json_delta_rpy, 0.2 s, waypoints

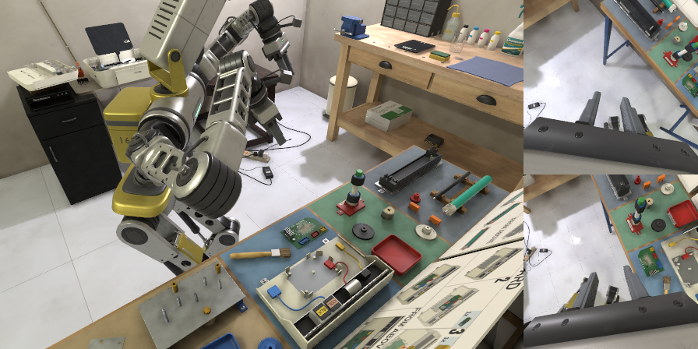R 333 -122 1079, 41 22 -88, 47 -88 0, 46. L 377 212 1107, 45 -12 -88, -26 -97 0, 36. Base. Camera 314 -823 1503, -2 78 -62, 100 3 1

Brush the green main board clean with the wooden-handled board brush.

{"right": {"position": {"x": -0.5, "y": 0.1, "z": 0.6}, "rotation": {"roll": 0.1, "pitch": 0.1, "yaw": 0.2}}, "left": {"position": {"x": -1.1, "y": -0.3, "z": -0.1}, "rotation": {"roll": -0.3, "pitch": -0.2, "yaw": -0.3}}, "base": {"forward": 82.4, "left": 0.4, "turn_left": 0.6}}
